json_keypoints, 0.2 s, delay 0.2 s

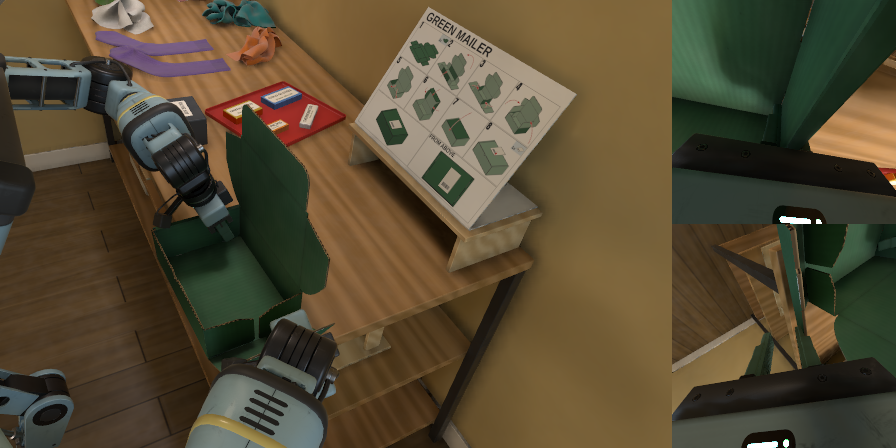R 482 -295 96, 38 47 -80, -2 87 50, 31. L 496 79 21, 38 3 -92, -5 100 1, 9. Base. Camera 226 -678 747, 44 62 -65, 86 -49 12
{"right": {"points": [437.1, -351.2, 192.2, 482.9, -317.0, 83.6, 482.0, -272.5, 109.4]}, "left": {"points": [450.1, 76.5, 132.1, 494.9, 93.9, 21.2, 496.3, 65.1, 21.0]}, "base": [0.0, 0.0, 0.000]}

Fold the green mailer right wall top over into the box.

{"right": {"points": [455.0, -297.3, 202.5, 500.8, -280.3, 84.4, 499.2, -203.7, 127.5]}, "left": {"points": [450.6, 76.3, 126.1, 495.8, 88.8, 15.2, 496.7, 68.8, 15.1]}}
